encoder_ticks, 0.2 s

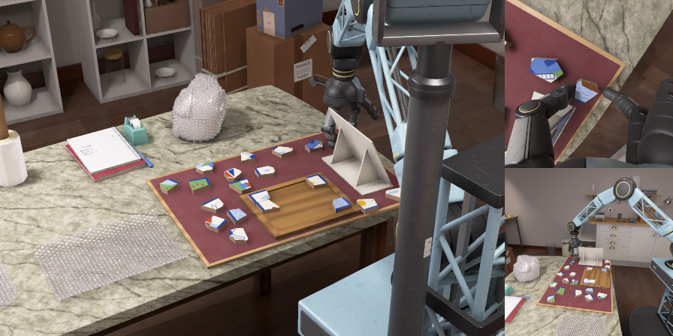R joints 23 45 -7 85 6 49 42, 738 -358 793, 1 -1 -100, 28 -96 2, 51, tips 0 -38 176, 30 122 159, 0 36 178, -30 124 157. Torso joints 372. Base. Camera -690 913 1878, 70 -48 -53, -57 -82 -2
2312,2561,1970,3019,2115,2605,2527,51,0,-38,176,30,122,159,0,36,178,-30,124,157,372,0,0,2048

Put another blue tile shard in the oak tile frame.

2311,2561,1969,3020,2114,2602,2527,51,0,-39,176,30,126,156,0,36,178,-30,124,157,372,0,0,2048
